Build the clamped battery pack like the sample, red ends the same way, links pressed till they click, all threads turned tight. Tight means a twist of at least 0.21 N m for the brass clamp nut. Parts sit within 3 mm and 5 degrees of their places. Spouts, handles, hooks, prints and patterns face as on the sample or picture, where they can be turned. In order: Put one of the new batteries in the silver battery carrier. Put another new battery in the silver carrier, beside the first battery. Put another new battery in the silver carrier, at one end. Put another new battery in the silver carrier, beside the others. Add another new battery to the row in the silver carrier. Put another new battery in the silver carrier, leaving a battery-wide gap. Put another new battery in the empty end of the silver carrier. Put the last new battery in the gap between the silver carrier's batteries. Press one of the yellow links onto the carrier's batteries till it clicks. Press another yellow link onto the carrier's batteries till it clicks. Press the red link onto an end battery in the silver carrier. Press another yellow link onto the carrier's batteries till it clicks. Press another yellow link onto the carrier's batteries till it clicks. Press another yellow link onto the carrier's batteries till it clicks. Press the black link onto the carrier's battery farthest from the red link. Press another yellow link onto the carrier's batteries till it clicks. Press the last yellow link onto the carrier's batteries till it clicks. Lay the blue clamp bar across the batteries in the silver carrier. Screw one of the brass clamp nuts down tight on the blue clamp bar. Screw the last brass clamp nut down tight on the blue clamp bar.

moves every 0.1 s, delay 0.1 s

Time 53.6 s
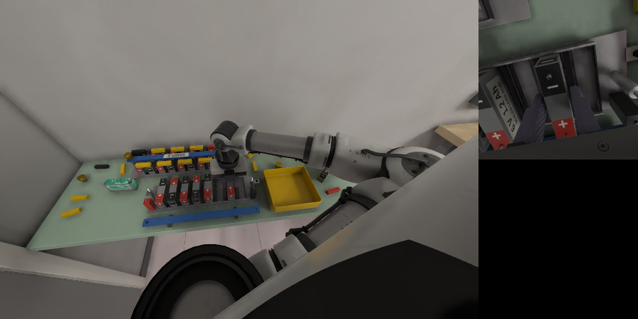C549 R488625330500600499599500512030e565554286 E472548

hold
R500491500
R500482500
R502475501500501500500
R506473502500502500500
R520479504500505500500
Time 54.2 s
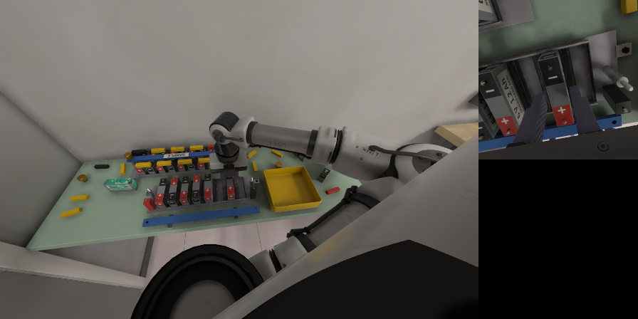C549 R488617330500600499599500511030e565550284 E472548

R535488507500509500500
R549495509500513500500
R556499511500515500513e515508464
R559501512500515500500
R559501511500515500500
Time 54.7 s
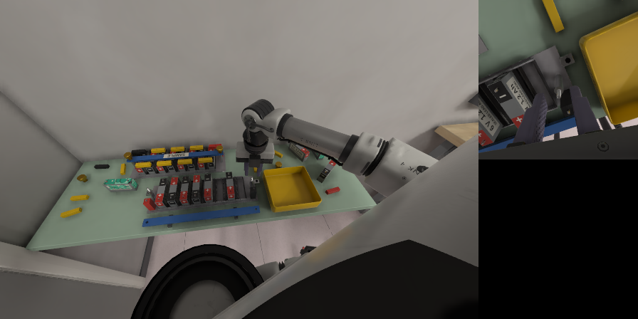C549 R511612334499600499599501490030e571550269 E472548

R560501511500516499500
R560500511500516499500
R559500512500516499500
R559501512500515499500
R559501512500515499500
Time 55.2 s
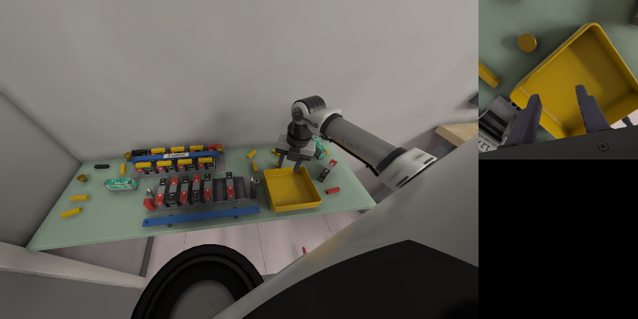C549 R540612340499600499593500464043e574552257 E472548

R559501511500515499500
R559501511501516499500
R557502511501515499500
R550502511500513499500
R541502509500511499500
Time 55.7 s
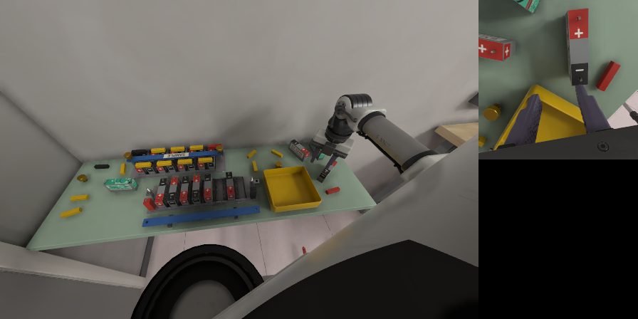C549 R572612345500600500579500439043e575554255 E472548

R529502506500508499500
R517502504500505499500
R508502502
hold
hold
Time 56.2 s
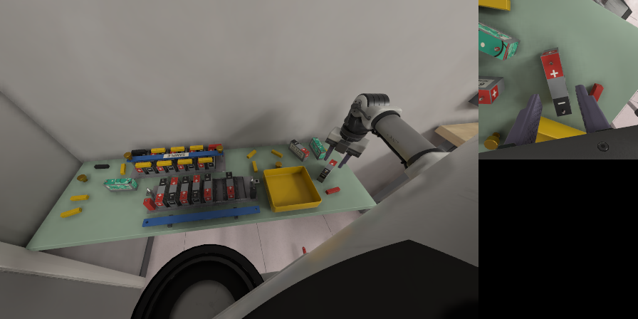C549 R586613348500600500571500429043e575556259 E472548

hold
hold
R500506501
R500513501
R499520500
R499524500500501500500
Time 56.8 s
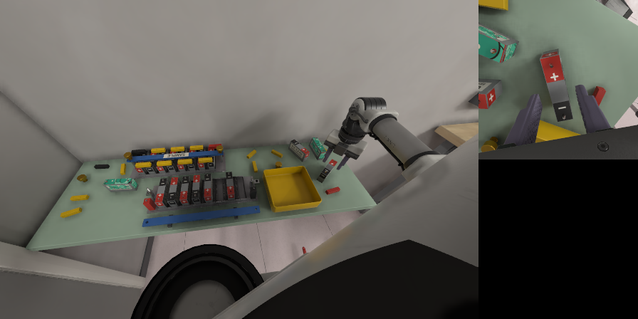C549 R586617348500600500571499429043e575557259 E472548

R500520500
R500513500
R500506500
hold
R500500500
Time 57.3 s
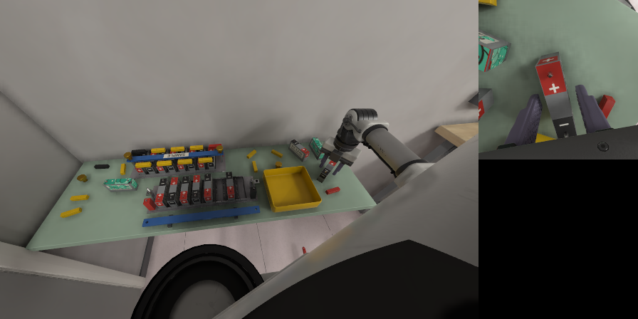C549 R586625348500600500570499429043e576561259 E472548

R500500500500500500460
R500500500500500500460
R500500500500500500460
hold
R500500500500500500460
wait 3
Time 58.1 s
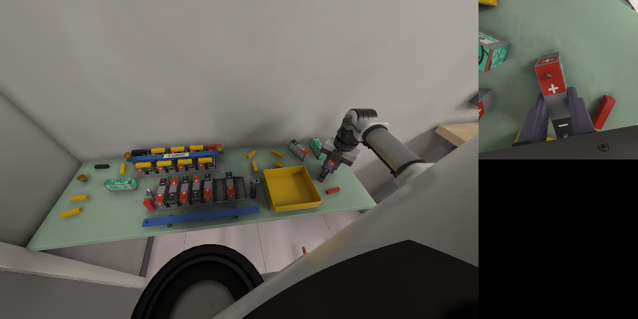C549 R586625348500600500570500429023e576561259 E472548

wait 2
R500491500
R498480499500499500500
R488468498501496500500
R476461496501493501500e498484493
R462464492500489500500
R451473490500486500500
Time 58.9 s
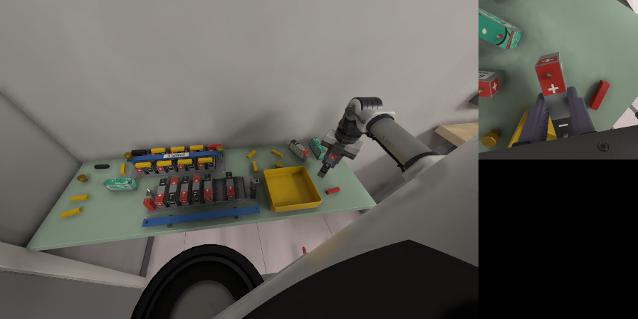C549 R581613347500600500574500433023e575556257 E472548

R444482489499484500500
R442488488499483501500
R441493488500482501500
R441496488500482501500
R441498489500483501500
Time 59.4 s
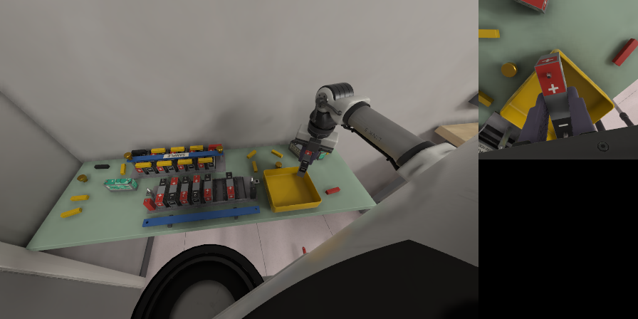C549 R552604341501600500591499457023e574549254 E472548

R440498489500483501500
R440499488500483501500
R441499488500482501500
R443499489500483501500
R446499490500484500500
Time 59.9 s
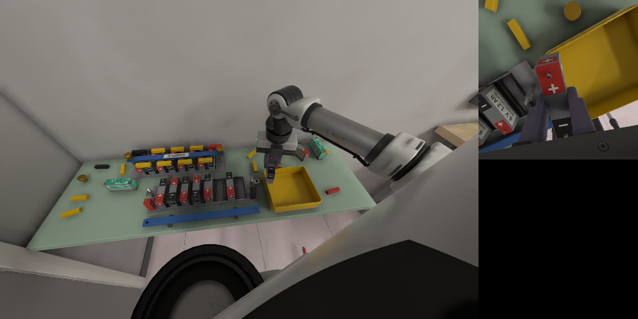C549 R520604335500600500599500489023e572547261 E472548

R456501492500487500500
R467504493500491501500
R479516495500494501500
R488527497
R495526499500498500500
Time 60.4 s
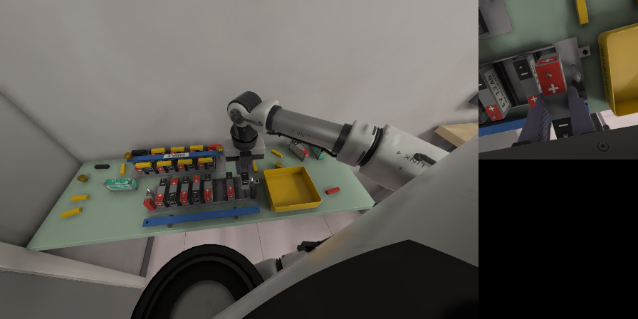C549 R499607331500600500600500510023e568546273 E472548

R498518500
R500508500
hold
hold
hold
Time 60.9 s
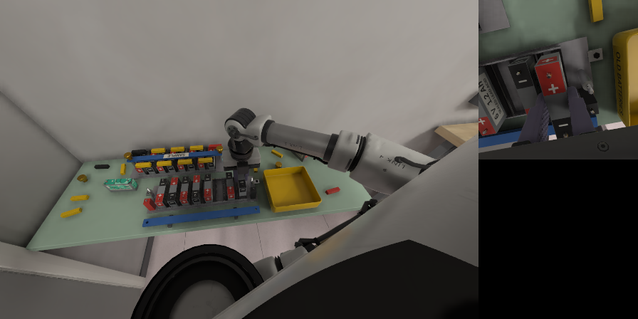C549 R498616331500600500599500512023e569550276 E472548

hold
R500506500e501507502
R500513500
R500516500
R500514500
R500512500
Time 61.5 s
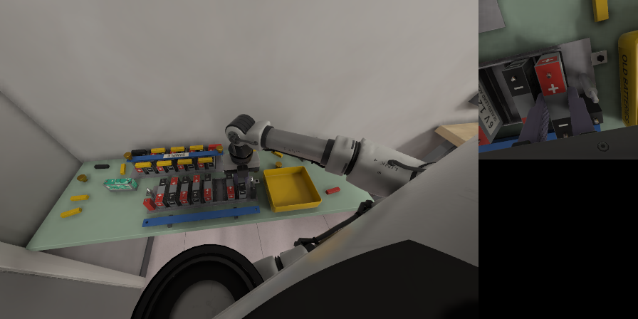C549 R498621331500600500599500511023e569552277 E472548

R500509500
hold
hold
R500501500500500500510
R500501500500500500507
hold
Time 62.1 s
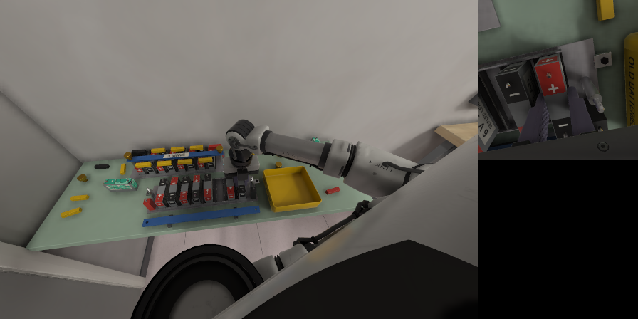C549 R498624331500600500599500511023e569554278 E472548

hold
hold
hold
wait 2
R500491500
R500482500
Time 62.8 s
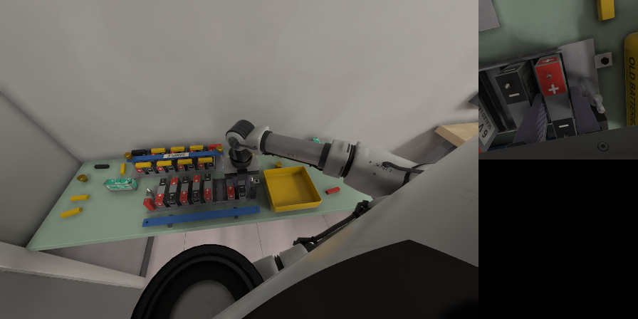C549 R498625331500600500599500511030e569554278 E472548

R500474500
R501472500500501500500
R504479503500505500500
R508489506500510500500
R515497511499518500500
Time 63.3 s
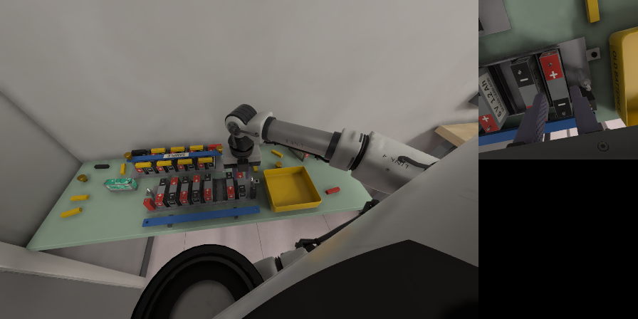C549 R499613332500600500600500508030e569549275 E472548

R522500515499526500500
R526500518500531500500
R528500520501532499513
R528500520500533499500
R528500520500533500500e503506498
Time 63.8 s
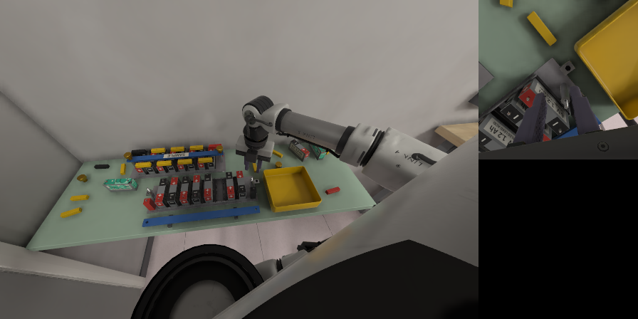C549 R510612340500600500593500462030e569546272 E472548

R527501519500533500500e505515501
R527501519500533499500e502509503
R527501520500533499500
R528500520501533499500
R528500519501533499500
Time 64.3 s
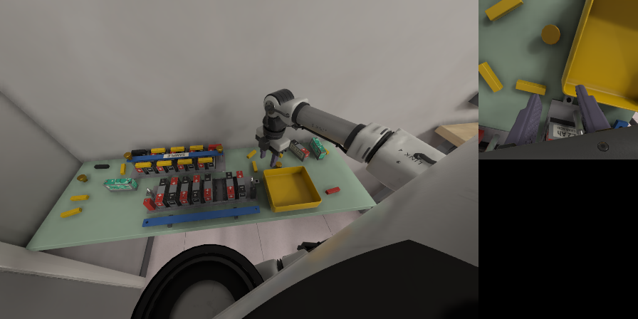C549 R525612350500600499553500415043e570549272 E472548

R528500519500533499500
R527501520500533499500
R527500520500533499500
R528500519500533499500
R528500519500532500500
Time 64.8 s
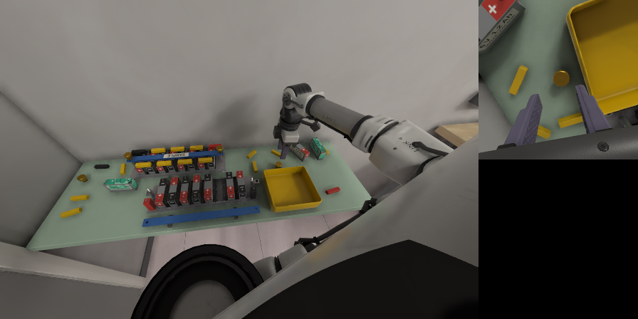C549 R540612361500600500493500400043e568546275 E472548

R527501520501533500500
R527501520501533499500
R527501519500533499500
R527501519500532499500
R524502516500528499500
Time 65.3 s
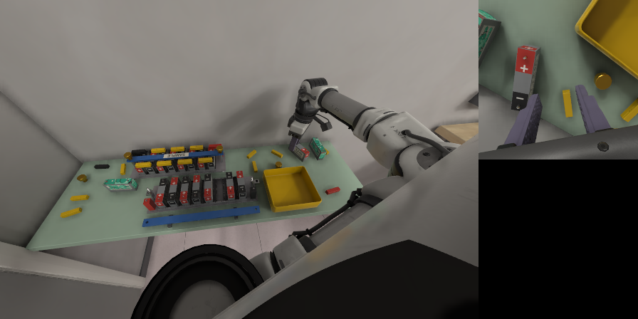C549 R555612371500600500437500422043e565547282 E472548

R519502514500523499500
R513502509500516499500
R508502505501509499500
R504501503501504500500
hold
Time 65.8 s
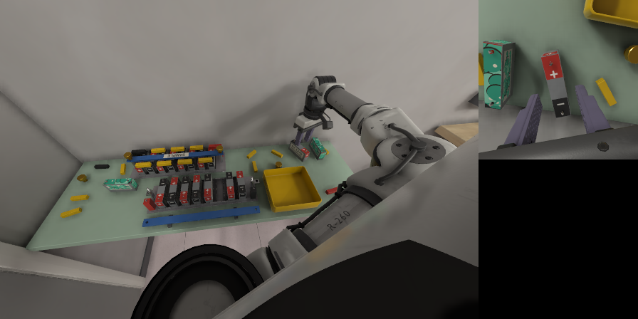C549 R564613377500600500413500451043e563548288 E472548

hold
hold
hold
R499506500
R499513500
R499521500
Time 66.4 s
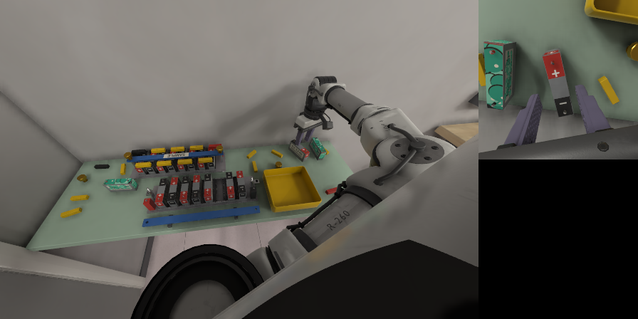C549 R564614378500600500412500452043e563549288 E472548

R499524499500501500500
R499521499
R500513500
R500506500
hold
